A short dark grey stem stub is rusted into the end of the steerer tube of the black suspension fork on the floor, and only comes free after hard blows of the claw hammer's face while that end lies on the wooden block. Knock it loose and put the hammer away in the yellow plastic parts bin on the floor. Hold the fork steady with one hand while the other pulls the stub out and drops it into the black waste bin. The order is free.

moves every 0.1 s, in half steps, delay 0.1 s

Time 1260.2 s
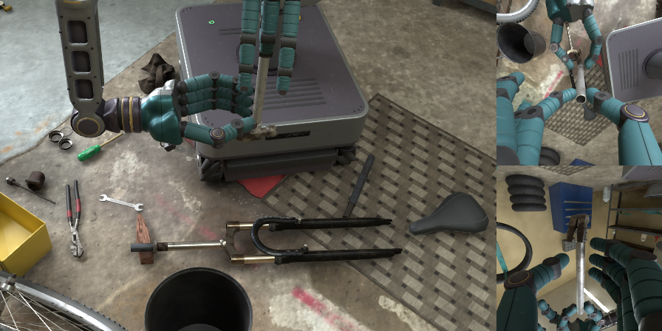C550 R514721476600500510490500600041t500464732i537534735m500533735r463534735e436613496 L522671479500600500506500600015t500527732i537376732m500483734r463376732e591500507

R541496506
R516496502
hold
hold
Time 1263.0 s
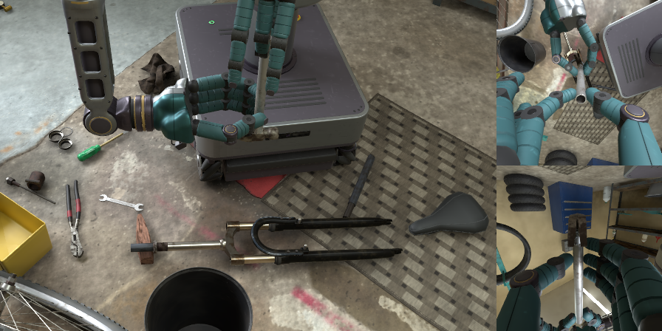C550 R520721478600500510490500600020t500472732i537522735m500520735r463520735e438612494 L522671478500600500522500598015t500527732i537376732m500483734r463376732e593502506

Rt500520493i500490497m500491497r500491497
Rt500518493
hold
Rr500490496
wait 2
Rt500509497i500495498m500495498r500495498
Rt500501500i500499500m500500501r500500501
Rt500499500i500501500m500501500r500501500
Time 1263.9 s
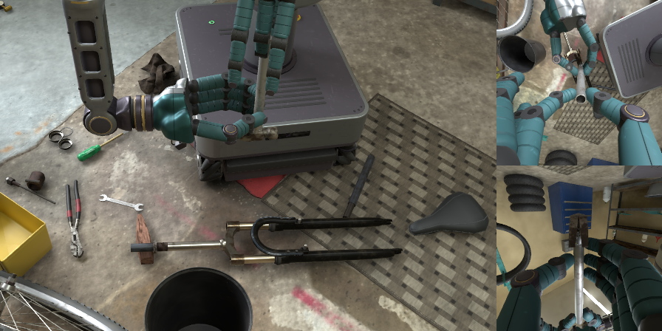C550 R520721478600500510490500600017t500475731i537521734m500521734r463520734e438612494 L522671478500600500522500598015t500527732i537376732m500483734r463376732e593502506

Rt500499500i500502500m500502500r500502500
Rt500498499i500502499m500502499r500502499
Rt500498500i500503500m500503500r500503500
Rt500497500
Rt500498500i500503500m500503500r500503500
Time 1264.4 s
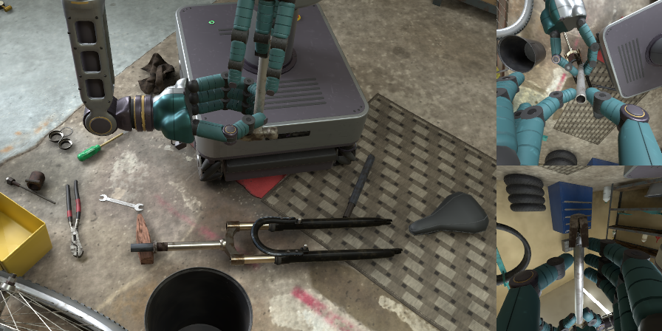C550 R520721478600500510490500600023t500472731i537524734m500523734r463523734e438612494 L522671478500600500522500598015t500527732i537376732m500483734r463376732e593502506

Rt500499500
R506496502r500502500
Rt500504500i500496500m500495500r500495500
Rm500496500r500495500
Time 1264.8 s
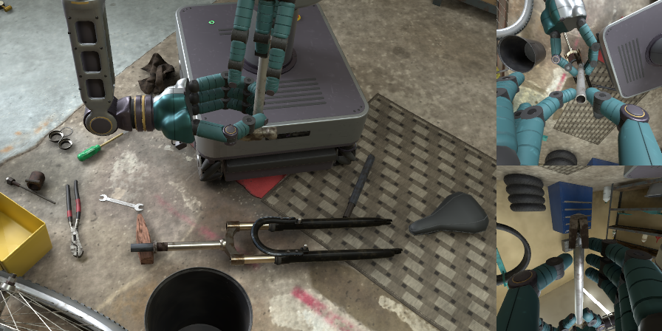C550 R521721478600500510490500600027t500471732i537526734m500526734r463526735e438612494 L522671478500600500522500598015t500527732i537376732m500483734r463376732e594502506

R502496501t500504500m500495500r500495500
Rt500504500i500496500m500495500r500495500
Rt500499500i500495500r500495500
Rt500499500m500501500r500500499
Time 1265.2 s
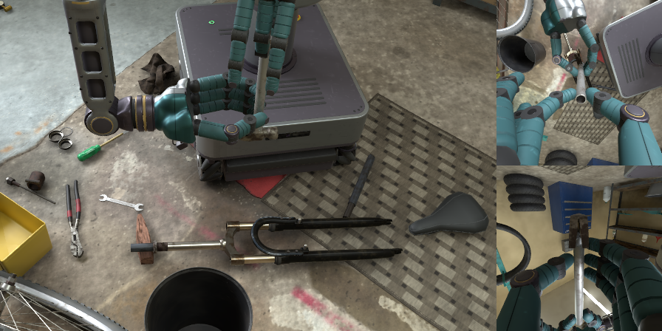C550 R521721478600500510490500600019t500474732i537522735m500521735r463521735e438612494 L522671478500600500522500598015t500527732i537376732m500483734r463376732e594502506

Rt500505498i500499499m500499499r500498499
Rt500513495i500498498m500496498r500496498
Rt500520493i500494497m500491497r500491497
Rt500519493i500492497m500490497r500490497
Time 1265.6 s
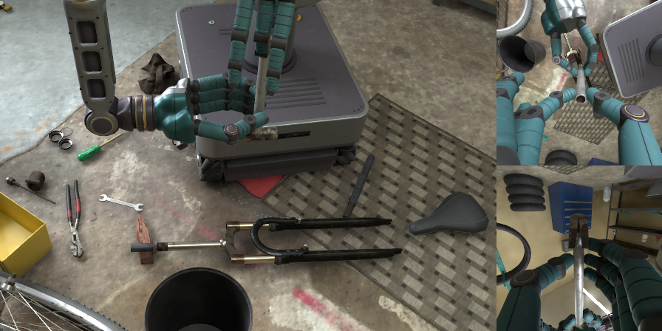C550 R521721478600500510490500600017t500475731i537521734m500521734r463520734e438612494 L522671478500600500522500598015t500527732i537376732m500483734r463376732e593502506

Ri500491497
hold
Rm500490496r500490496
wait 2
Lt500490497m500514494
Lt500501500m500501500
Lm500499500
Lt500502500m500499500
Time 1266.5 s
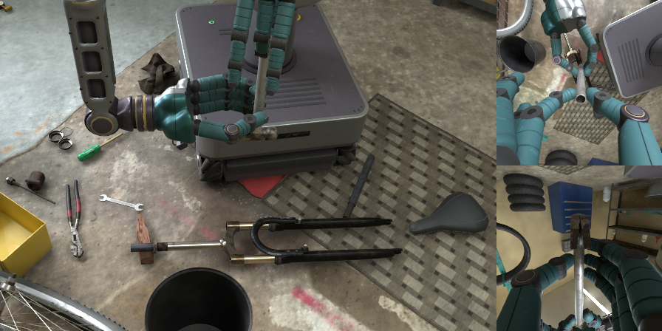C550 R521721478600500510490500600015t500476731i537521734m500520734r463520734e438612494 L522671478500600500522500597017t500527732i537376732m500482734r463376732e594502506

Lt500502499m500499499
Lt500502499m500498499
Lt500508500i500483492m500488500r500483492
Li500478488m500488500r500478488
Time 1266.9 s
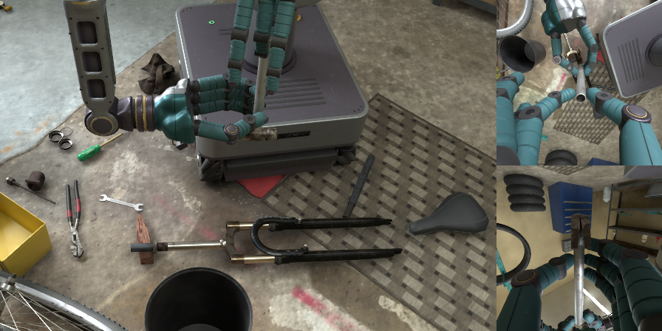C550 R521722478600500510490500600015t500476731i537521734m500520734r463520734e438612494 L522670478500600500522500597023t500530731i537376732m500479734r463376732e594501506

Lt500505500i500473484r500473484
Lt500500501i500476484r500479486
Lt500499500i500482487r500482486
Li500489491r500489491
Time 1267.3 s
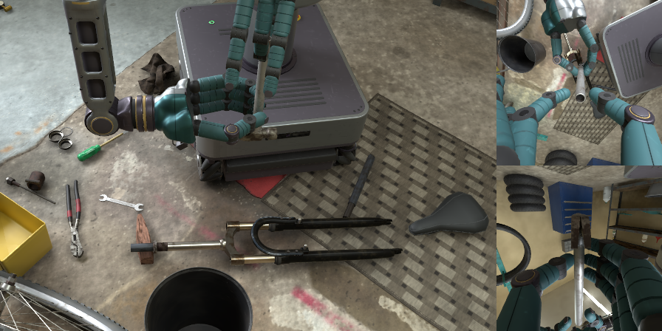C550 R521721478600500510490500600015t500476731i537521734m500520734r463519734e438612494 L522670478500600500522500598039t500536732i537343713m500468734r463345714e594501506

Lr500495495
Li500494495r500494494
Lr500494494
Lr500496496
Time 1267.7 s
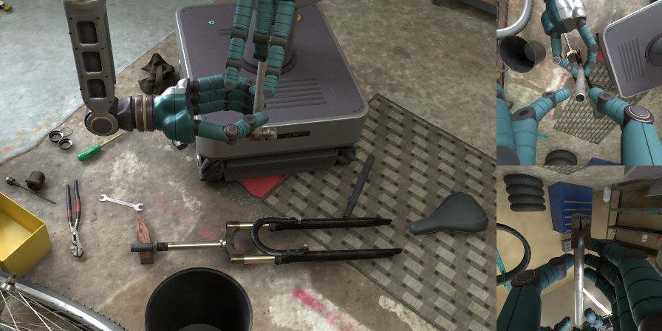C550 R521721478600500510490500600015t500476731i537521734m500520734r463519734e438612494 L522670478500600500522500598039t500535732i537339709m500468734r463342712e594501506

Li500499499r500496496
L501498503
L501500503r500496496
Lr500496496
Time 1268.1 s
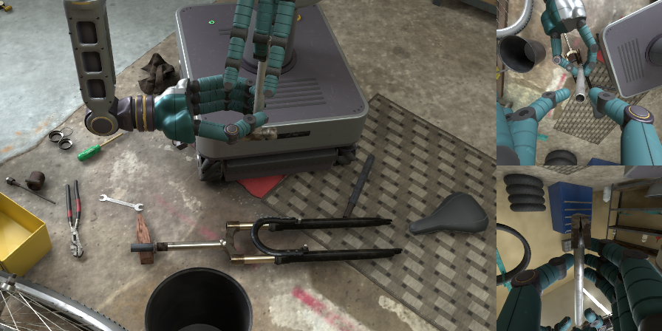C550 R521721478600500510490500600015t500476731i537521734m500520734r463519734e438612494 L522671478500600500522500598039t500535732i537336707m500468734r463344714e594502506

Lr500496496
Lr500496497
Lr500495495
L501494503m500499500
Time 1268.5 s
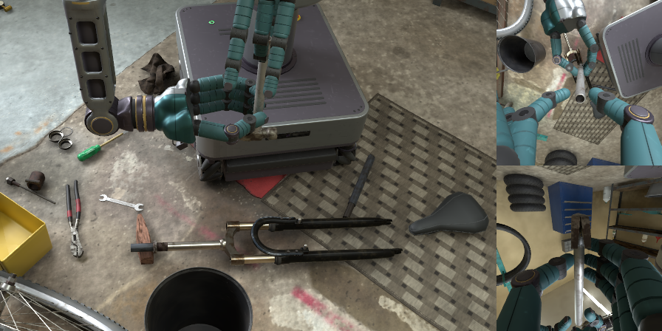C550 R521721478600500510490500600015t500476731i537521734m500520734r463519734e438612494 L522671478500600500522500598039t500535732i537336707m500468734r463346715e594502506

L506480502r500494494
L507464503r500494495
L511448505
R499498502 L513444505e521472522
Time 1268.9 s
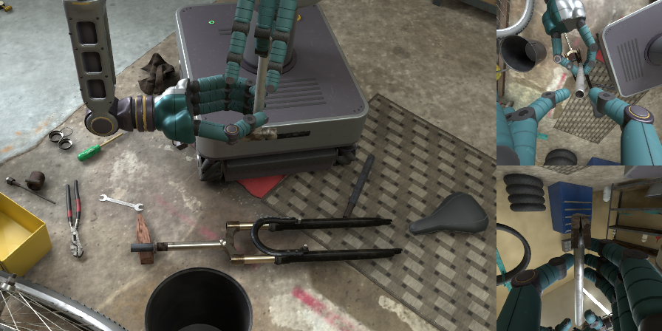C550 R521721478600500510490500600015t500476731i537521734m500520734r463519734e438612494 L523666479500600499522501597039t500535732i537336707m500467734r463346715e595500508

R487514499500498506500 L514452503501496503500r500494494e522476520
R473532498499496513500 L509472504502494505500r500494494e522490509
R459546494499496519500 L506512502502492505500r500494494e512514492
R457554495497496523500 L499546502501492507500r500491492
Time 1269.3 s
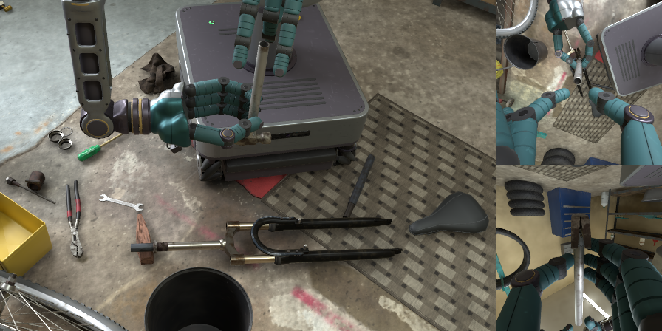C550 R517726477599505512488500599015t500476731i537521734m500520734r463519734e439613494 L525659479497600499520501598039t500535732i537336707m500467734r463345715e600493512

R455558494496496524500 L497570503501490507500t500501500
R453554494496494524500 L495570502498490510500
R451554493496494526500 L496570500498490510500
R454554492496494526500 L495572502496490509500r500494494
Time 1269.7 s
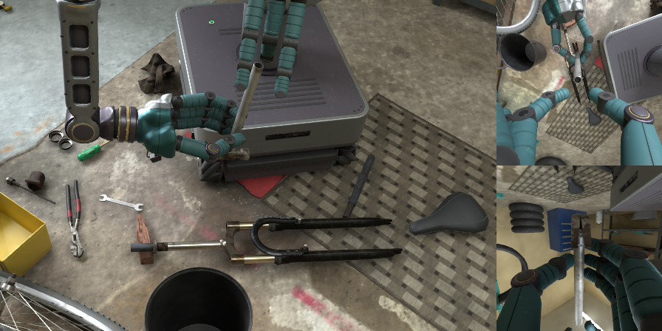C550 R508739476597521515484500599015t500476731i537521734m500520734r463519734e439615495 L524673479493600500513501599040t500535732i537336707m500467734r463341711e599501508

R454554492496496526500 L495574502496490509500r500494494e474542474
R452554491496496526500 L494574504497490512500e471542475
R450552490495494528500 L497576503497490512500r500496496e471544475
R451552487495494528500 L495578502498488510500
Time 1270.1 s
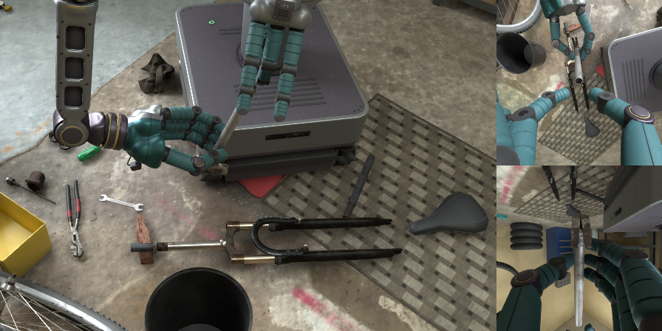C550 R498752474591537518481499598015t500476731i537521734m500520734r463519734e441616495 L522688479486599499505502600040t500536732i537336707m500467734r463340711e595509502

R454552486494494530500 L496580500496488509500r500496496
R453552487494494530500 L494580500495488511500r500496496
R458544487493494527500 L496576500495490511500r500496496
R460540488494494526500 L497570501496490509500r500496496e455550484
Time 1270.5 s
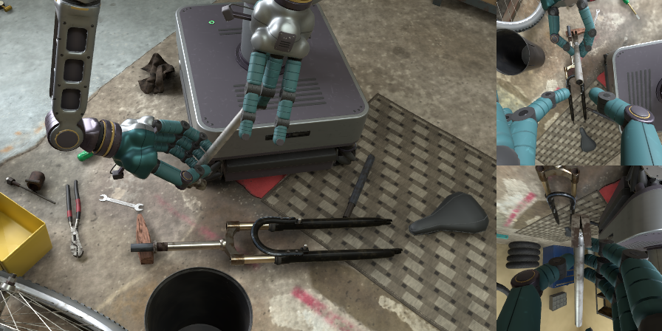C550 R488764471582554520477499597015t500476731i537521734m500520734r463519734e443616494 L520706479480598497497502600040t500536732i537336707m500467734r463343713e588520498

R462538487494496526500 L497568501497490507500r500496496e516582476
R462542487495494528500 L497576503496490509500r500496496e574612472
R460542486494494530500 L493582497495488511500r500496496e603634475
R461542484492494531500 L492584499497488512500r500496496e610648485
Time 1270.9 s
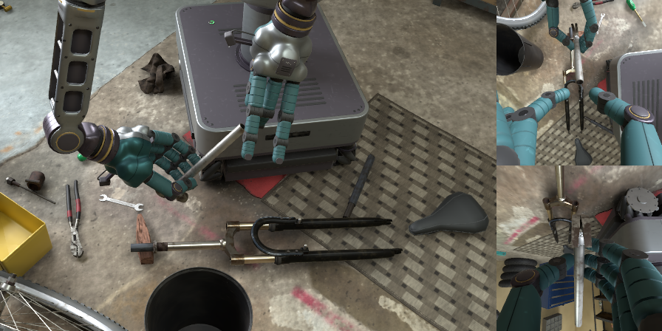C550 R480774469571567522473498596015t500476731i537521734m500520734r463519734e446616492 L519722479475597495490503599040t500536732i537336707m500467734r463346715e587534493

R461540484492494531500 L492584499497486512500r500494495e606652496
R466538484492494529500 L494584500495488513500
R467538485494494530500e546496482 L495586502495488513500
R469536485492494531500t500516494i500490496m500489496r500492497 L494584500497486514500r500494494
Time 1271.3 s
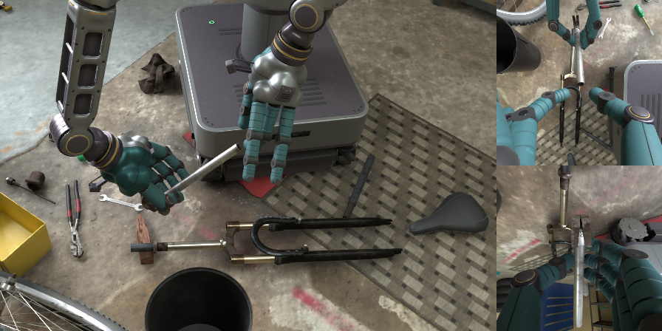C550 R472785465556581520470497595015t500476731i537521734m500520734r463519734e452615489 L517740479469595492482502598040t500536732i537336707m500467734r463345715e603560491

R472536484492492531500 L493584501497486514500r500494494
R471538486492492529500 L495588502495486511500
R476540484492494525500 L495586502495488513500r500496496e562644549
R481548488494494521500 L493584501495488513500r500495496e555638555
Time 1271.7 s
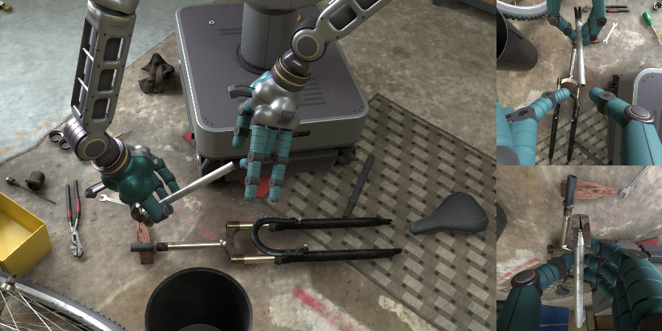C550 R465794462539590519466495594015t500476731i537521734m500520734r463519734e460615487 L515757478463592489474501596040t500536732i537336707m500467734r463346715e613585496

R485554489496494516500 L495580502495488511500e546628558
R489554489496496509500 L495568502496488509500e534612555
R490546492495496507500 L497554501497490507500r500494494e528588548
R493534495496498505500 L497538501495492507500r500494494e521568539
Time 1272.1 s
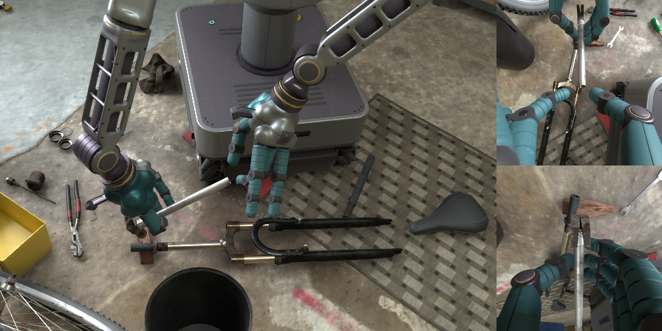C550 R462806460531593519463493593015t500476731i537521734m500520734r463519734e465627493 L514773478458590486467499594040t500536732i537336707m500467734r463342713e619607504

R497520497 L499522502r500494494e515546528
L502508501r500496496
hold
Lr500496497
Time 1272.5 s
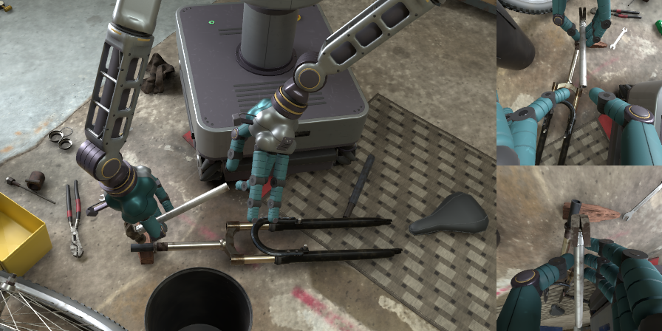C550 R462810459530594519462494592015t500476731i537521734m500520734r463519734e464637500 L514778478456588483465500594040t500536732i537336707m500467734r463344714e622616509

Lr500496497
R500492500
Lr500494494
R498490499 Lr500494494
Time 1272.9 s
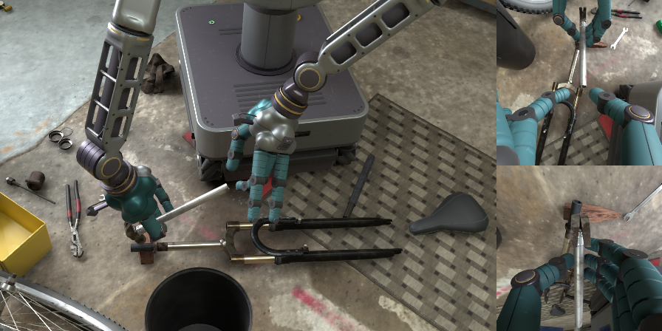C550 R462810459530594518462494592015t500476731i537521734m500520734r463519734e464636499 L514778478456588483464500593040t500536732i537336707m500467734r463342712e622616510

R499488497 L498496499
R499488497
hold
hold
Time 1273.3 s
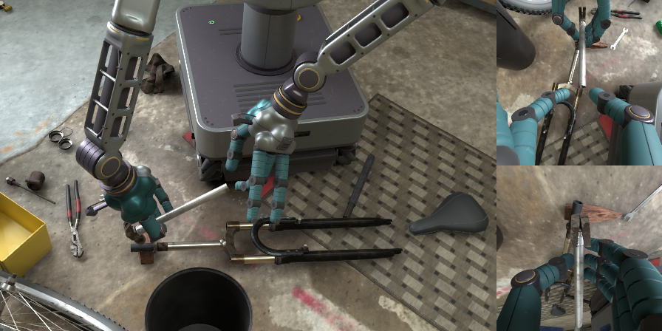C550 R462810459529594518462494592015t500476731i537521734m500520734r463519734e464635498 L513778478456588483464500593040t500536732i537336707m500467734r463336707e622616510

hold
L497498501t500499500
R504494500 L486510498502498494500t500498499i500501501m500502499r500501501
R510496497 L473522498505498489500t500495499i500505504m500506499r500506506
R513500499 L463530496506500485500t500499500i500501500m500501500r500500501
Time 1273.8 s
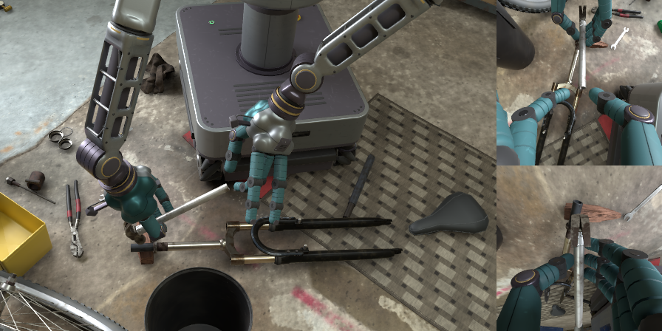C550 R462810459529594518462494592015t500476731i537521734m500520734r463519734e464635499 L511780478458589484464500593039t500535732i537336707m500468734r463336707e620616509

R512500498 L462530493504502484500t500497499i500502502m500504499r500504504
R508500501 L462530493504502484500t500502501i500496497m500497501r500498497
R504500500 L466526495504500484500m500498501
R502500501 L472520495503500486500r500495496e383486491
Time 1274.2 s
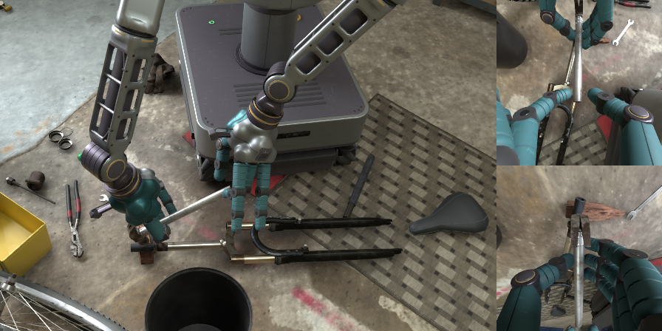C550 R464811458529594518462494592015t500476731i537521734m500520734r463519734e466637500 L504787477467594488464499593035t500533731i537336707m500470734r463340711e596613502

L480512496500500489500t500501500r500496496e410490498
L490504498499500493500r500496496e448496500
R500494500 L496498500r500494495e478500502
Lr500494494e495504502
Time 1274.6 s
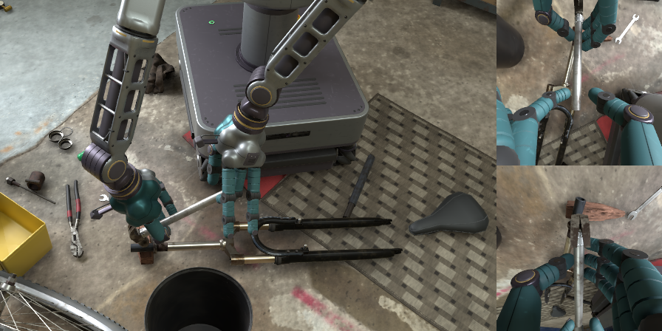C550 R465812458529594518462494592015t500476731i537521734m500520734r463519734e466639502 L501790476473596490463500593038t500534732i537337707m500469735r463343713e578610501

Lr500494494
Lr500495495
Lr500496496
Lr500496497
L503496503r500496496
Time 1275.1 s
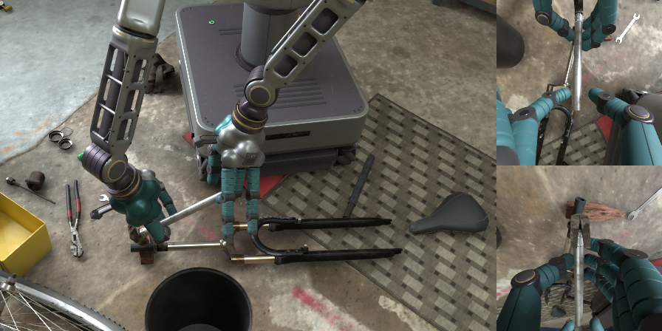C550 R464812458529594518462494592015t500476731i537520734m500520734r463519734e465639502 L501790476473596489464500593038t500535732i537337707m500469735r463342712e578610501

R501494503 Lr500494494
L503496503r500496496
hold
hold
